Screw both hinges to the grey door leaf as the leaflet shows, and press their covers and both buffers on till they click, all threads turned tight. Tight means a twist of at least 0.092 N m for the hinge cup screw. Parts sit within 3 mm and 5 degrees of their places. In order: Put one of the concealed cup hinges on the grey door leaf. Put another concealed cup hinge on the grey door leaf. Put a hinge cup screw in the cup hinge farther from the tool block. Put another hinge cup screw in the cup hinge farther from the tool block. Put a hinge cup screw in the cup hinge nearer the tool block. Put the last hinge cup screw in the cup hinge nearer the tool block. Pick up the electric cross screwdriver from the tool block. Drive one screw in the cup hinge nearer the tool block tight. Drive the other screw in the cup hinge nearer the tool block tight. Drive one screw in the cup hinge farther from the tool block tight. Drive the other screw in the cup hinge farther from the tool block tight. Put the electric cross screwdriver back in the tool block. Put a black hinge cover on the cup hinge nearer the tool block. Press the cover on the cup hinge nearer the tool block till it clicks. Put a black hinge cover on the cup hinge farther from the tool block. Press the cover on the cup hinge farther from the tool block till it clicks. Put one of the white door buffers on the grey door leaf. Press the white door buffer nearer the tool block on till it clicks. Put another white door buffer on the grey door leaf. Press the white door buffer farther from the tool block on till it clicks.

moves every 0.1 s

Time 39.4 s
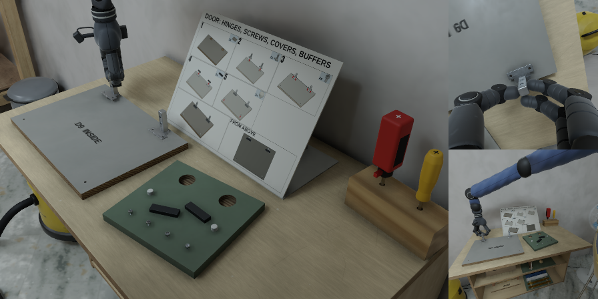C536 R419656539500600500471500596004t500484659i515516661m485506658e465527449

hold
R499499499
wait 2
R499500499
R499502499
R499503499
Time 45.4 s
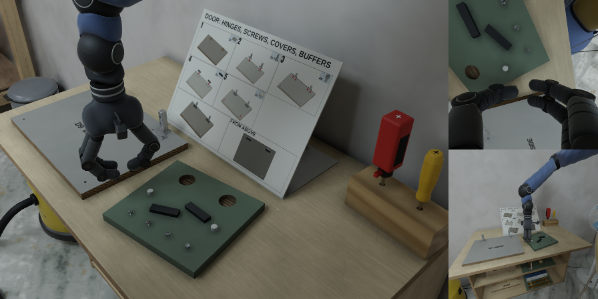C536 R444654435500600501408501461016t500480659i515519660m485519660e530510409

R507502461500483500500e522514475
R506503466499485500500
R505503474499488500500
R502504483499492500500
R500508491e508513491
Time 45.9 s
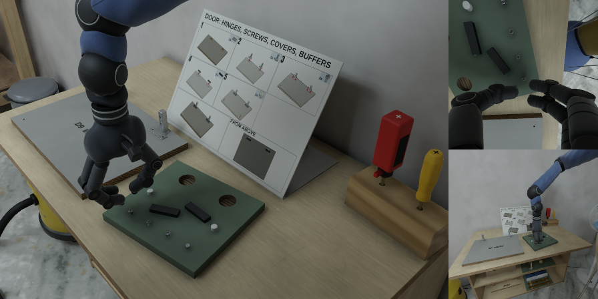C536 R447656421500600500418500442016t500480659i515519660m485519660e537514401

R499508497500499499500e506519492
R499505498e506519491
R499501499e506511492
R499500499500500500500
hold
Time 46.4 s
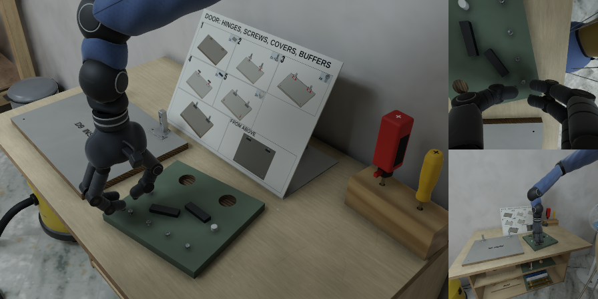C536 R447659421500600500419500442016t500480659i515519660m485519660e539521398

hold
R499498500
hold
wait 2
R498503500
R498507500
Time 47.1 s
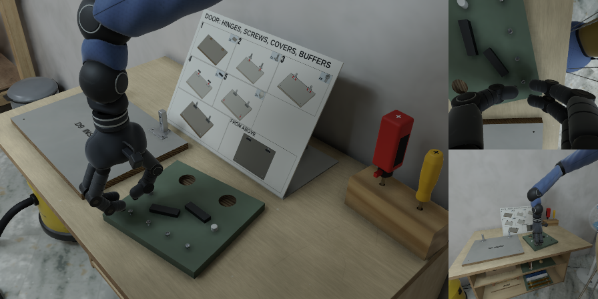C536 R447660421500600500419500442016t500480659i515519660m485519660e539521398

R498511500
R499513500
R499512499500499501500
R499508499
R499504499501500500500
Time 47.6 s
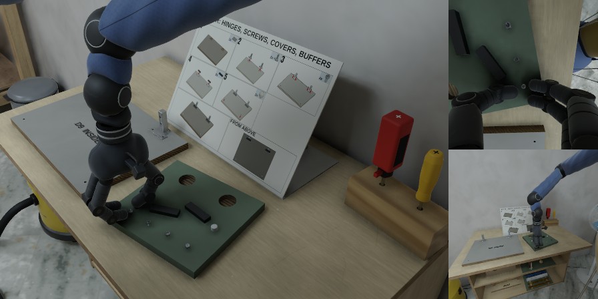C536 R447666421499600500419499441016t500480659i515519660m485519660e538526398

hold
hold
hold
Rt500505500i500495500m500495500
hold
Rt500505499i500495499m500495500
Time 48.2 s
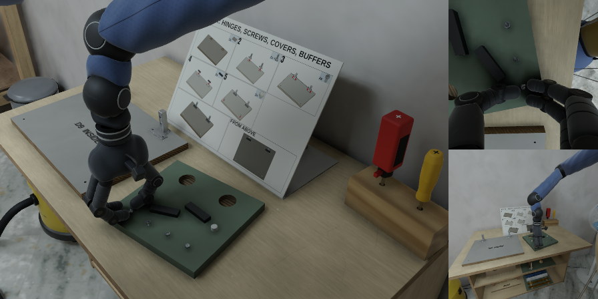C536 R447666421500600501419500442008t500484659i515515660m485515660e538526398

Rt500504500i500495500m500495500
Rt500503500i500495500m500495500
Rt500503500i500495500m500495500
Rt500504500i500495500m500495500
Rt500500499i500500499m500500499
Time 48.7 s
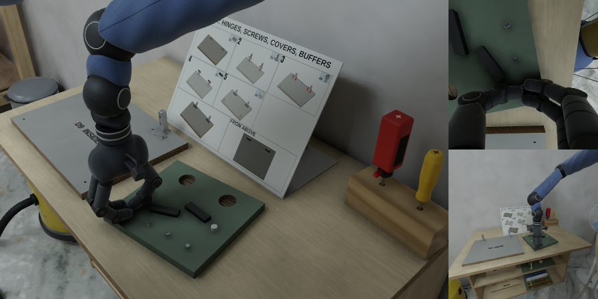C536 R447666421500600501419500442000t500488659i515510661m485508660e538526398

Ri500500499
Rm500502500
Rt500502499i500498499m500499500
hold
Rm500499500
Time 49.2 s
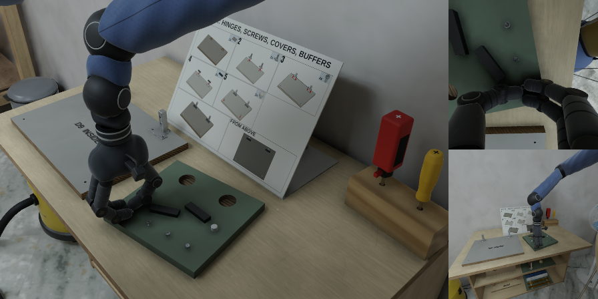C536 R447666421500600501419500442000t500488658i515510660m485508659e538526398

R498497499
R499492499
R499487500
R499482500
R497482504
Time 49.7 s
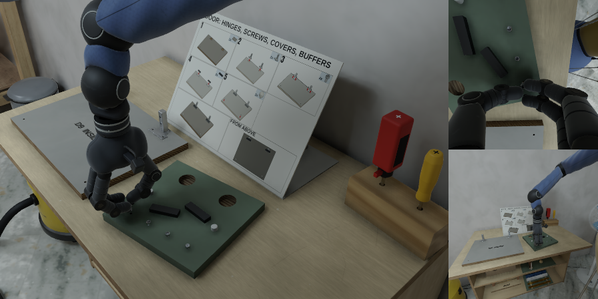C536 R447660421499600501419500442000t500488658i515510660m485508659e539524397

R495485512500499500500e497488505
R491490523500498500500e490491513
R488492536500497500500e484491520
R485493545499496500500
R483494550500496500500
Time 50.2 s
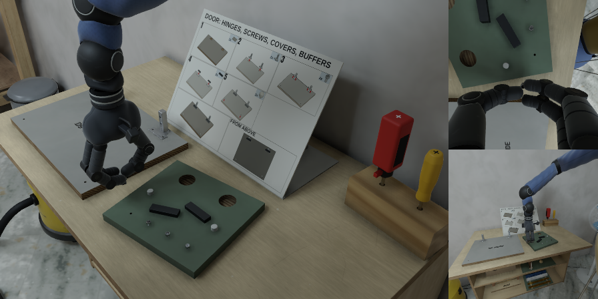C536 R441656438499600500422499437000t500488658i515510660m485508659e532518406

R482493551500496500500
R483493551501496499500
R483493552501495499500e475495526
R483493552501495500500e473493527
R483493553501496500500
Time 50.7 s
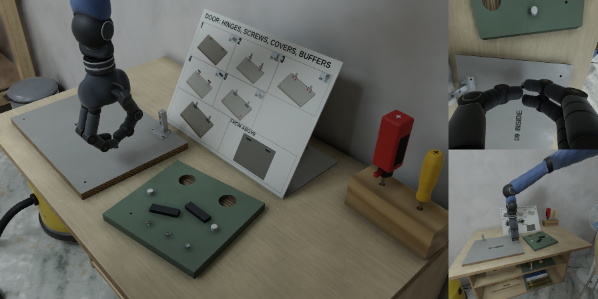C536 R433653466500600500427500431000t500488658i515510660m485508659e518516421

R483493553501496500500
R482494552501495500500
R483493552501495500500
R483493552501496500500e467498523
R483492552501496499500e464498524
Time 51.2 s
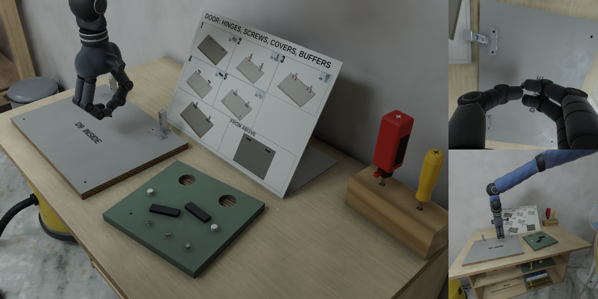C536 R423651494499600500433499426000t500488658i515510660m485508659e501514433

R483492552501496499500e462498524
R483493552501496500500
R483493553501496500500
R483494551501495499500
R483493551502495499500
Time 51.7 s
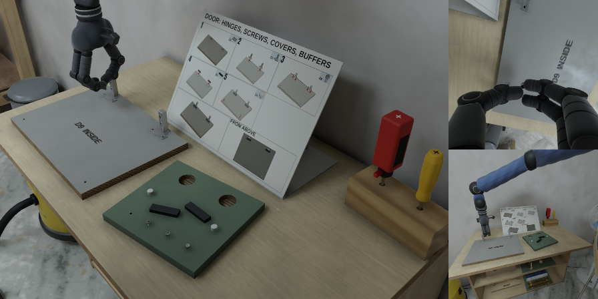C536 R414648521500600499440499420000t500488658i515510660m485508659e479514444

R483493549502496500500
R485495543501497500500
R488497534501497499500
R492501522
R496506510
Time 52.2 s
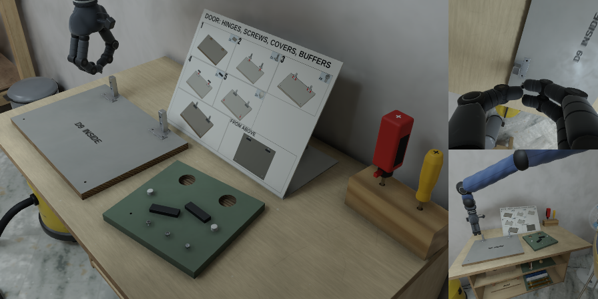C536 R408647540500600500443500417000t500488658i515510660m485508659e458517451

R499507502
R500505499
R499502499
R498500499501499500500
hold
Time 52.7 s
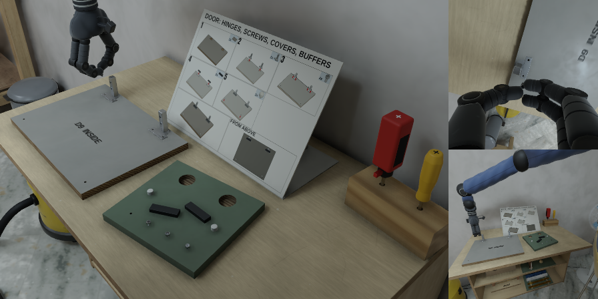C536 R408649540500600501444501417000t500488658i515510660m485508659e457519451

hold
R499499499
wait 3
R498493500
R496488503e490496503
R489488510500501500500e477498506
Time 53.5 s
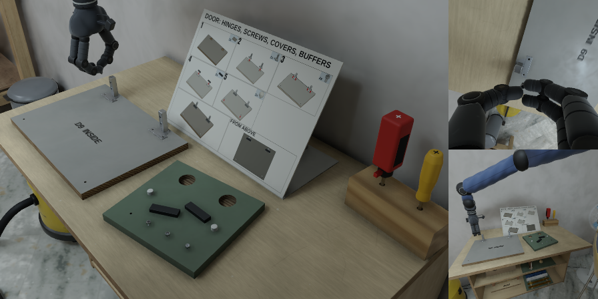C536 R408647541500600501444501417000t500488658i515510660m485508659e457517451

R482493517
R479497522
R480501522500500500500
R486506514
R494508505
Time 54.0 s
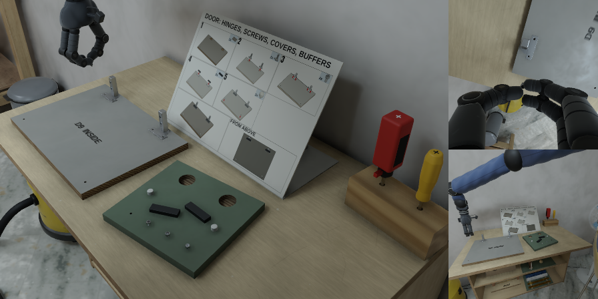C536 R399647550499600500444499417000t500488658i515510660m485508659e439522454

R499505500
R500503498
hold
hold
hold
hold
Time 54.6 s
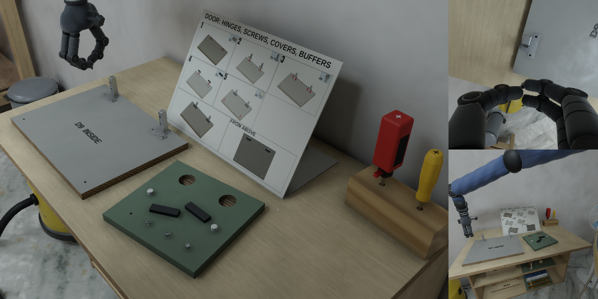C536 R399649551499600501444500417000t500488658i515510660m485508659e437523454

hold
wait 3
R503498494
R508499488
R515499480
R519499474499500500500
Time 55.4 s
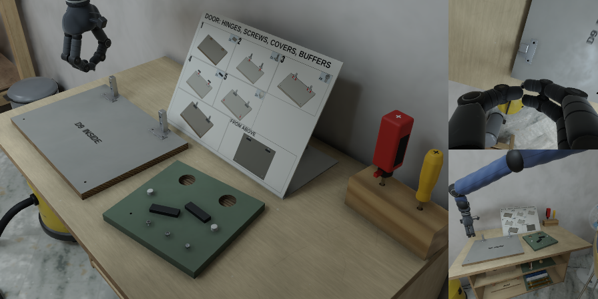C536 R402650547500600501443501418000t500488658i515510660m485508659e446521453

R517498478
R510498485
R504499492
R501499496
hold
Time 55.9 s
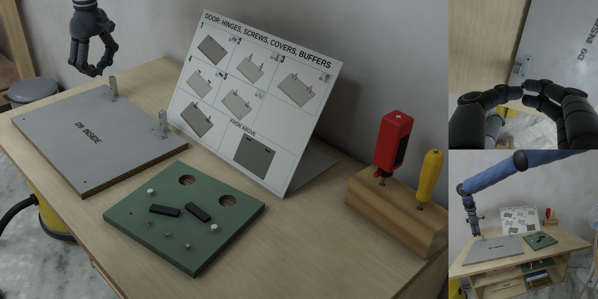C536 R408649540500600500444500417000t500488658i515510660m485508659e457519451

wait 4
R499499499
hold
hold
R499503499
R498509499
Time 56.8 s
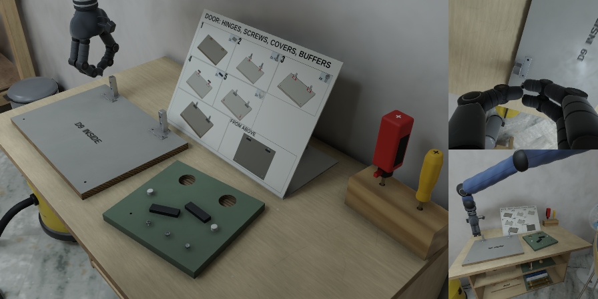C536 R408650540500600500444500417000t500488658i515510660m485508659e457519451

R497515499501500499500
R497518500
R498519499
R499518499
R500514499
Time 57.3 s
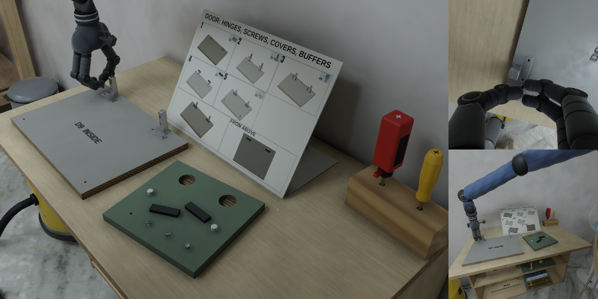C536 R407660540500600500444501417000t500488658i515510660m485508659e454526452

R499511499
R499508499
R499505499
R499502499
hold
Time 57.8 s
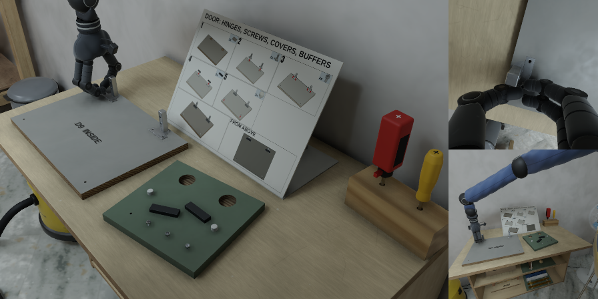C536 R408664540500600501443501417000t500488658i515510660m485508659e453529451

hold
R499501499
hold
R499501499
hold
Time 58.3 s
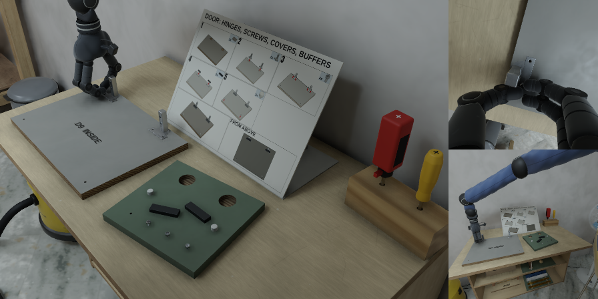C536 R407664540500600501444501417000t500488658i515510660m485508659e452530451

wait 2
Ri500500501
Rt500498500i500502500m500502500
Rt500497500i500503500m500503500
Rt500495500i500505500m500505500
Rt500494500i500505500m500506500
Rt500497500i500504500
Rt500498501
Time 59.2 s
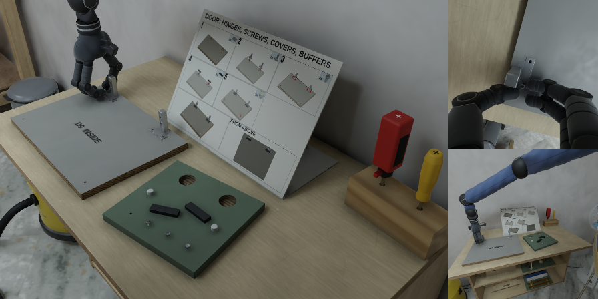C536 R408665540500600501444501417011t500482658i515516660m485515659e453530451

Rm500502501
hold
R499495499
R499489499
R499480499e499489502
R499471499e501483502
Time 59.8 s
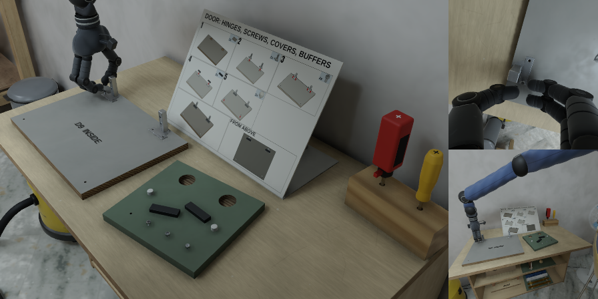C536 R408659540500600501444501417012t500482659i515516660m485516660e454526451

R499466499t500498500i500502501m500502500e502480501
R499467500
R499475495i500502500
R502485489499498500500
R506495480500496500500
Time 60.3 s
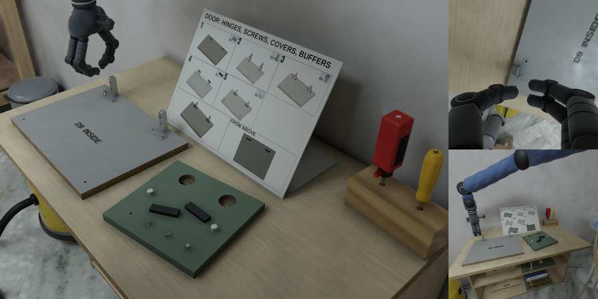C536 R408647537500600501445501416016t500480659i515518660m485518660e459516451

R510500470500494500500
R514501459499492500500
R516502451499490500500
R517502447499488500500e543490484
R518503445499488500500e540490482
